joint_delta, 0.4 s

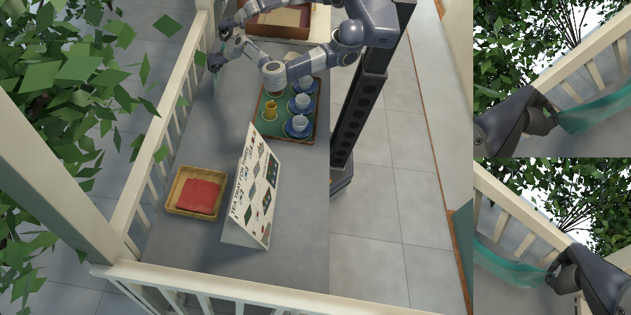R joints 37 67 -82 81 31 -60 50, 650 -161 174, 18 0 -98, 98 1 17, 0, tips 15 39 123, 16 54 125, 7 45 63, -10 43 56, -22 42 51. L joints 27 82 -99 79 38 -56 72, 648 101 174, 17 0 -98, -98 -1 -17, 0, tips 15 -40 124, 16 -55 124, 7 -45 63, -10 -43 56, -22 -42 51. Torso joints 633. Base. Camera 313 1353 1270, 10 -56 -82, -98 -17 0

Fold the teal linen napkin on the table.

Rt501507498i501495498m500500500r500500500l500500500 Lt500493498i501507497m500500500r500500501l500500500 B500500500
